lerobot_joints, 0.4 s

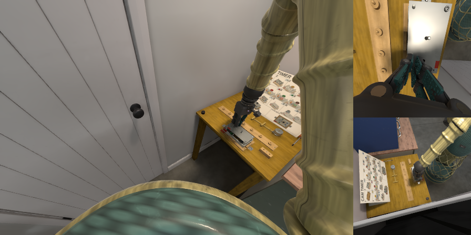R joints 141 -11 -13 114 30 -34 122, 674 -266 870, -1 0 -100, -47 88 0, 8. Torso joints 564. Camera 130 14 1413, 69 12 -72, 17 -98 0
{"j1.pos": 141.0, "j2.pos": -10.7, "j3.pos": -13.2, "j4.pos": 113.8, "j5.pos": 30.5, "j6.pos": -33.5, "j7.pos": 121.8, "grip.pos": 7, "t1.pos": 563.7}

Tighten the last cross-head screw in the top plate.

{"j1.pos": 140.7, "j2.pos": -12.0, "j3.pos": -14.2, "j4.pos": 113.7, "j5.pos": 32.9, "j6.pos": -34.6, "j7.pos": 126.2, "grip.pos": 14, "t1.pos": 563.7}
